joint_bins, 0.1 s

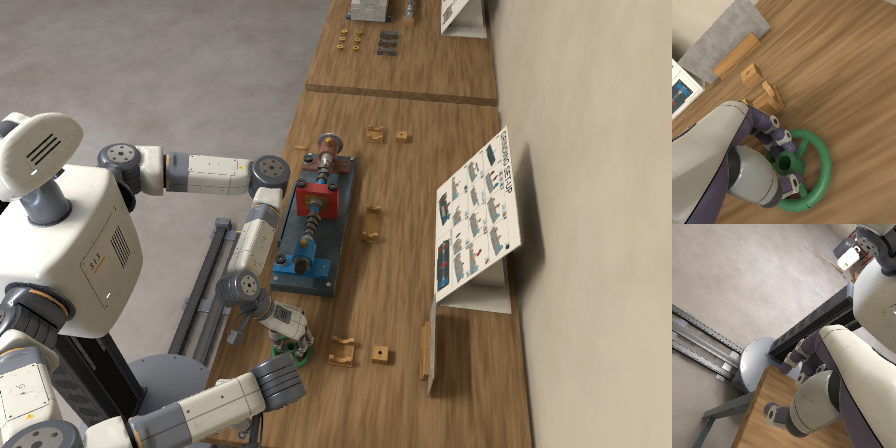R joints 120 45 -122 92 -45 108 42, 447 -280 182, 0 0 -100, -100 1 0, 22, tips 15 21 124, 15 72 125, 6 44 74, -10 40 66, -21 39 60. L joints 76 20 -93 112 38 -90 93, 497 -12 24, 0 0 -100, -100 0 0, 20, tips 15 -28 124, 24 -63 125, 6 -64 125, -9 -40 58, -21 -40 53. Torso joints 634. Base. Camera 694 -626 1145, -10 67 -74, 99 14 0

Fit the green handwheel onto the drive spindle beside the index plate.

128 128 128 128 128 128 128 57 128 128 128 128 128 128 128 128 128 128 128 128 128 128 128 133 129 131 131 134 125 127 14 128 128 128 128 128 128 128 128 128 128 128 128 128 128 128 129 128 128 128
